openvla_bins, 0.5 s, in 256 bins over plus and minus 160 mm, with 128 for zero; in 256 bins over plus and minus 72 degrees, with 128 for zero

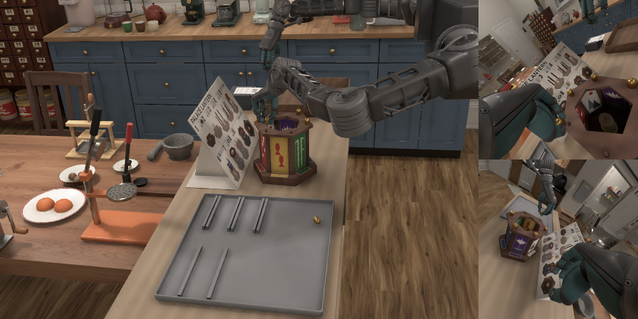R 128 -362 2075, 7 87 49, -59 43 -69, 28, tips 15 26 124, 24 68 125, 6 69 125, -10 41 66. L 93 -133 1774, 8 88 48, 72 28 -63, 9, tips 15 -33 124, 24 -57 126, 6 -57 125, -10 -43 56. Base. Camera 988, -7 -87 -48

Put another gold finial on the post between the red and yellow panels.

128 128 128 128 128 128 72 128 128 128 128 128 128 128 128 128 128 128 128 126 133 138 128 128 128 0 128 128 128 128 128 128 128 128 128 128 128 128 128 128 128
